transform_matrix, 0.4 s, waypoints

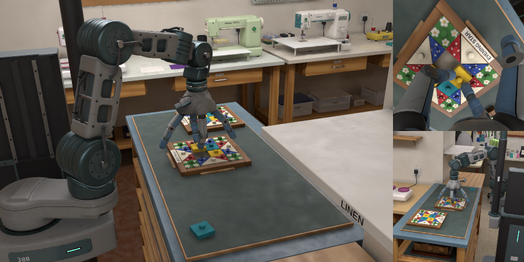R -70 469 54, 0 0 -100, -100 0 0, 21, tips 0 -20 157, 108 0 150, 0 20 158, -106 0 151. Base. Camera 991 192 547, -89 23 -39, 26 96 -4
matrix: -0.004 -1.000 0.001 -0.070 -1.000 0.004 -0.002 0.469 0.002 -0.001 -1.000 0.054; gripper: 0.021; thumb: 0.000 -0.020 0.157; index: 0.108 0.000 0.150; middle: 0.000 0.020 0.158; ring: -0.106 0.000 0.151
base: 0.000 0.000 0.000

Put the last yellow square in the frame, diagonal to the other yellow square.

matrix: -0.004 -1.000 0.001 -0.074 -1.000 0.004 -0.002 0.467 0.002 -0.001 -1.000 0.048; gripper: 0.006; thumb: 0.000 -0.016 0.155; middle: 0.000 0.013 0.155; ring: -0.107 0.000 0.151
